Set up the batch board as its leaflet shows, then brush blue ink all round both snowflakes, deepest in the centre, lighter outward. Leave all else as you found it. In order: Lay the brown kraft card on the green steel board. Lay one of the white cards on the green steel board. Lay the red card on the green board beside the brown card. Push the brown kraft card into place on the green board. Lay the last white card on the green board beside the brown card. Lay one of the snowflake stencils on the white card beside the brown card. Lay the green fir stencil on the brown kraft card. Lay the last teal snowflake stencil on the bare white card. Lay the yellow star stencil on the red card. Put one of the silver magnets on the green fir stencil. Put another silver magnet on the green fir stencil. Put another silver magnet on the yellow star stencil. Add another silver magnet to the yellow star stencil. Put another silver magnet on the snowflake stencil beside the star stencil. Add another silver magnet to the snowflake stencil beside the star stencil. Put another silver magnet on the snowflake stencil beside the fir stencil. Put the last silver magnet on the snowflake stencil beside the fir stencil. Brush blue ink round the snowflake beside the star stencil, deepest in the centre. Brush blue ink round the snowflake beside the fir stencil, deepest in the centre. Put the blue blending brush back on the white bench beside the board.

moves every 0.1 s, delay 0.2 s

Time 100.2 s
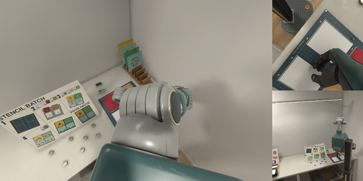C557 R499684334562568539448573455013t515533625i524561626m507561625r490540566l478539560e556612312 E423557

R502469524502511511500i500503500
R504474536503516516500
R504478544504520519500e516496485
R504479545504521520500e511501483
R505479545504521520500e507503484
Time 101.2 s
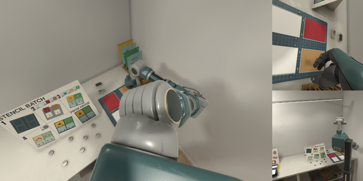C557 R502663368534592520406534503020t515530625i524564626m507565625r490540566l478539560e565609304 E423557

R505479545505521520500
R504479544505521520500
R504479546505521521500
R503478549505522521500
R502476553505522520500
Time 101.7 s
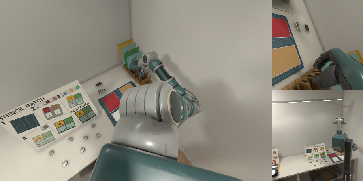C557 R503653391507598519408499540020t515530625i524564626m507565625r490540566l478539560e560614302 E423557

R500474555504521520500e471507523
R499473556504519518500
R498475553504517516500
R498479542504514512500
R498485529503510509500
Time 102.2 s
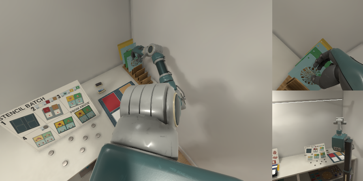C557 R504641419482594528434468568020t515530625i524564626m507565625r490540566l478539560e548618311 E423557

R498491515502506505500
hold
R499499499
hold
hold
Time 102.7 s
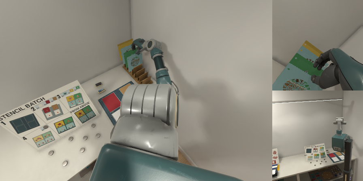C557 R503636430475591533447459574020t515530625i524564626m507565625r490540566l478539560e541616318 E423557

R498507500
R498514501500499499500
R498518501
R499516500
R499515498
R500513497
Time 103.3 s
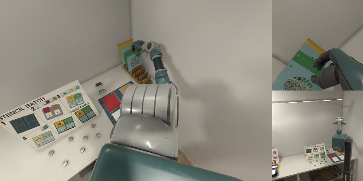C557 R502640431476591533446459574020t515530625i524564626m507565625r490540566l478539560e540617318 E423557

R500507498
hold
hold
hold
hold
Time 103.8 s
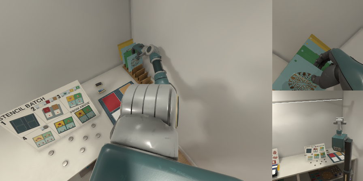C557 R502646430476591533446459574020t515530625i524564626m507565625r490540566l478539560e539618317 E423557

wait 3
Rt500507500i500494500m500495500
hold
Rt500507500i500494500m500495500
Rt500507500i500494500m500495500
Rt500506500i500494500m500495500
Rt500506500i500494500m500495500
R500494497t500502499i500498499m500494500
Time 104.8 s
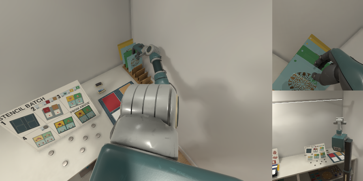C557 R502646430476591533446459574005t515538625i524557626m507559625r490540566l478539560e539618317 E423557

R502485495t500505498i499496498m500499499
R506478490t501510496i499495498m499498498r500500498l501500499
R510475484t501514495i499494498m499497497r500500497l501500497
R513474480t501513495m499495497
R512471481i498494498r500500497l501501497
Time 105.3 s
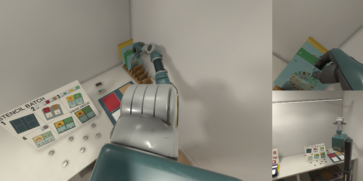C557 R503641429476591533446459574000t515541625i524553625m506554625r490540566l478539559e541618316 E423557

R510466485r500500497l501501497
R507460489t502511496
R504465485497500498500r500500497l500500498
R501482473492500494500
R499505460486500490500r500501497l500500498
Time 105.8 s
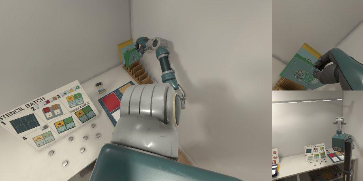C557 R509625421476591533447459574000t514542624i523553626m506554624r490540561l479540555e548616312 E423557

R497521451482500487500e512498488
R496531447480500486500
R495534446480500485500r500501498l500501499
R496535446479499485500
R496535446479499485500
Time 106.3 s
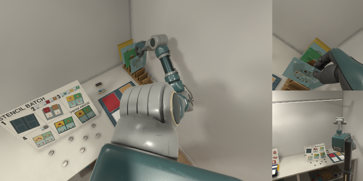C557 R509628401492599511442486580000t514542624i523552625m506554624r490541558l479540552e555615307 E423557

R496536446479500485500m500496499r500501499l500501499
R495536446479500485500
R496536446479500485500
R496536446479500485500
R497538451480500485500
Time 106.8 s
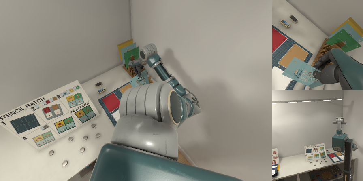C557 R509645373517596476444530577000t515542624i523552625m506554625r490542556l478541551e560614302 E423557

R496540461480500485500
R497539475483500487500
R497534489487500490500
R499523496492500494500
R499511499496500497500
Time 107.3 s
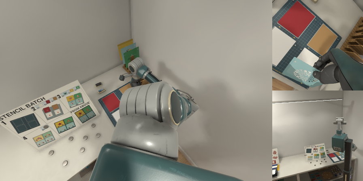C557 R508664351539575446456567561000t515542624i523552625m506554625r490542556l478542551e557616304 E423557

hold
hold
R500499499
hold
hold
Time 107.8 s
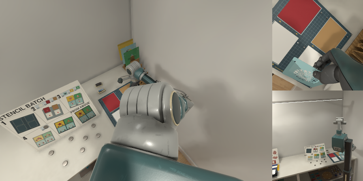C557 R508670349543568441461574555000t515542624i523552625m506554625r490542556l478542551e554616306 E423557

hold
R499501499
hold
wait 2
R501502499501502499500
R501505498502504498500
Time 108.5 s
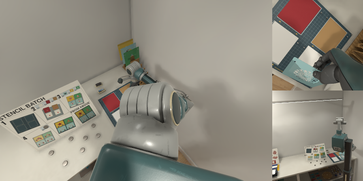C557 R508670349543568441460573555000t515542624i523552625m506554625r490542556l478542551e554616306 E423557

R501509499502504497500
R499512501501503498500
R496514504
R494514507
R493514508
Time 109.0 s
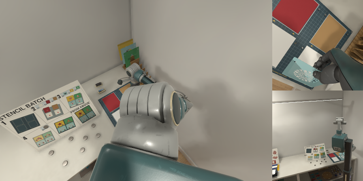C557 R508674350542568440466573559000t515542624i523552625m506554625r490542556l478542551e553617306 E423557

R493515507t501511496m500495497r499501500
R494516506
R495516506
R496516505
R496515505
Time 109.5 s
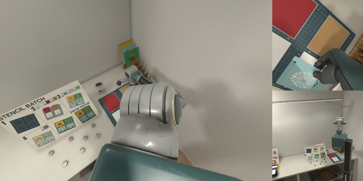C557 R505682354542567440466574558000t514542624i523553626m506554625r490543556l478542551e548619309 E423557

R497510503
hold
hold
hold
hold
R501500498
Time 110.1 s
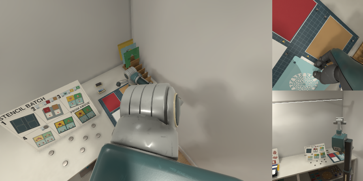C557 R504687356543568440466574558000t514542624i524553626m506554625r490543556l478542551e544620310 E423557

R501500497
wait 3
Rt501508498i499494498m500496498
Rt500503499i500498499m500499499
R500499499t500499500i500501500m500501500
Rt500499500m500501500
Rt500498500i499502500m500502500
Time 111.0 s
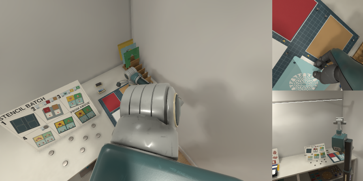C557 R504687355542568440466574558000t514541625i524553626m507554625r490543556l478542551e545620310 E423557

Rt500497500i499502500m500502500
Rt500493500i500507500m500505500r500499501l500499501
Ri500505500m500505500r500497503
Rt501496500m500502500r500498506l501498505
Rl501499504
Rr500500503
Rr500500502l501499503
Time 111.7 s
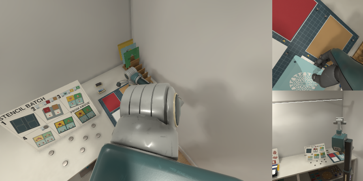C557 R504687355542568440466573559013t514533625i523561626m507561625r490540559l478540553e545620310 E423557

Rr500500502
Rr500500502l501499503
Rr500500502l500500502
Rr500500502
Rt500505500i500493499m500495500
hold
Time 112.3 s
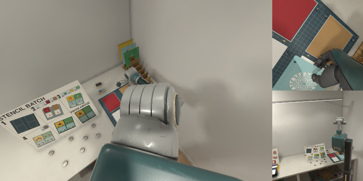C557 R504687355542568440466573559013t515533624i523561626m507561625r490540565l479538559e545620310 E423557

Rt500505500i500494500m500495500
Rt500505500i500495500m500495500
Rt500505500i500496500m500495500
Rt500502499i500498499m499499499
Rt501506497i499497498m499498498r500500499
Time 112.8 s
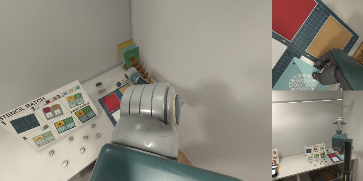C557 R504687355542568440466573559001t515538625i524554626m507555626r490540566l479539559e545620310 E423557

Rt501511496i499496498m499497498r500500497l501501498
R500500500500502500500t501512496i499495498m500495498
R500500501500505500500r500500497l501501497
R499500501500506500500i499494498r500500497
R499500500500504500500l500500498
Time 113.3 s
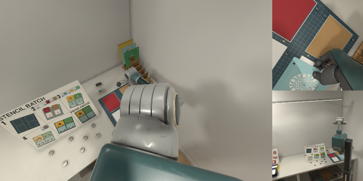C557 R504687355541568439467574559000t515541624i524553625m506554625r490540563l479539557e545620310 E423557

R499500499500500500500i498494498m499495497r500500497l500500498
R500499499500496500500
R499499499501494500500r500501497l500501498
hold
Rt502510496m500495498r500501498l500501498
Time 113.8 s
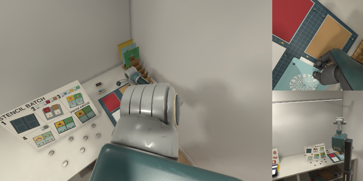C557 R504687356541567438468574559000t515540624i523552625m506554625r490540559l479540554e544620310 E423557

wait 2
Rt501505499i499497499m500498499
Rt500500501i500501500m499500500l500500501
Rt500499500m500501500r500500501
Rt500499500i500502500m500502500
Rt500498500i500502500m500502500
Rt500497500i500503500m500503500
Rt500495500i500506500m500505500r500500502l500500502
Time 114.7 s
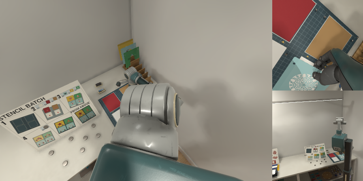C557 R504687356542568440466573559002t515539624i523554625m506555626r490541558l478541553e544620310 E423557

Ri500505500r500500504l500500503
Rl501498505
Rr500500504l501498503
R489492513r500500502l500500502
R470480539r500500502l500500502
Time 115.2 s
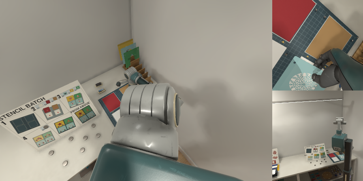C557 R504687356542568440466573559012t514534624i523560625m506561626r490541562l478540556e544620310 E423557

R464475548r500500502
R478484530
Rr500499501
R501499497r500499501
hold
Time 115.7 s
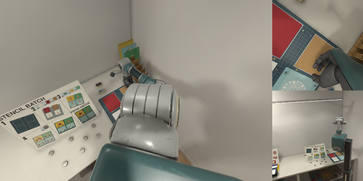C557 R494681370542567439467574559012t515534624i523561625m506561626r490541565l478539559e534617322 E423557

R500497499t500497500i500502500m500502500
R500486503501500501500t500496500i500504500m500503500
R501473508504500503500m500503500
R503464522510499508500
R505461535516499512500
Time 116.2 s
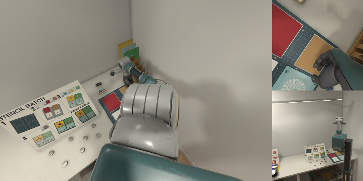C557 R493679370542568440466573559016t515531624i523562625m506562626r490540566l478539559e534616322 E423557

R506459545521498515500
R507459548522498516500
R507460549523498517500
R507461550523498517500
R506461549523498517500
